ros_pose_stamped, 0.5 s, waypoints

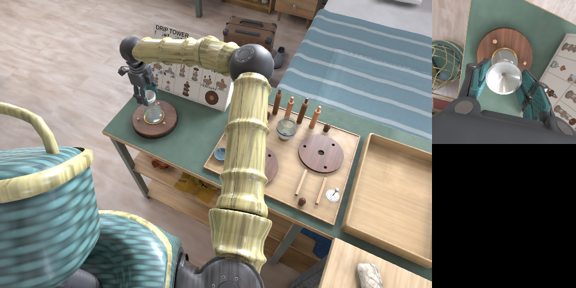R 817 114 172, -1 0 -100, 92 -39 -1, 62. Camera 1 -215 1065, 54 3 -84, 3 -100 -2
pose: {position: {x: 0.8166, y: 0.1140, z: 0.1723}, orientation: {x: -0.833, y: -0.554, z: 0.005, w: 0.002}}
gripper: {position: 0.0615}

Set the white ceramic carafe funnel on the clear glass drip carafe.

pose: {position: {x: 0.8171, y: 0.1133, z: 0.1599}, orientation: {x: -0.833, y: -0.554, z: 0.004, w: 0.001}}
gripper: {position: 0.0518}
